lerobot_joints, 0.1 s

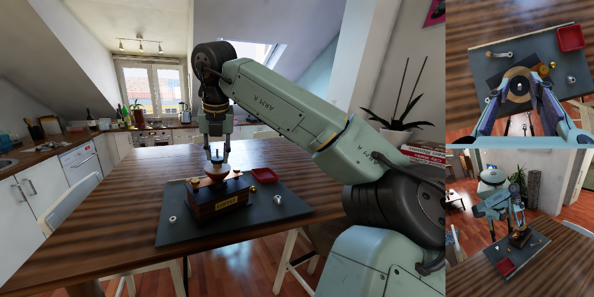R joints 42 124 -51 92 -68 108 53, 654 131 189, 36 9 -93, 23 -97 0, 37. Torso joints 600. Base. Head 13 19. Camera 247 21 352, 92 21 -32, 22 -97 0
{"j1.pos": 42.2, "j2.pos": 123.9, "j3.pos": -51.2, "j4.pos": 92.3, "j5.pos": -68.2, "j6.pos": 107.5, "j7.pos": 52.9, "grip.pos": 31, "t1.pos": 599.7, "forward.pos": 0.0, "left.pos": 0.0, "turn_left.pos": 0.0, "pan.pos": 12.9, "tilt.pos": 19.0}

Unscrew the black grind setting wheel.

{"j1.pos": 42.0, "j2.pos": 124.0, "j3.pos": -51.1, "j4.pos": 92.1, "j5.pos": -68.3, "j6.pos": 107.7, "j7.pos": 51.8, "grip.pos": 24, "t1.pos": 599.7, "forward.pos": -0.1, "left.pos": 0.1, "turn_left.pos": 0.0, "pan.pos": 12.9, "tilt.pos": 19.0}
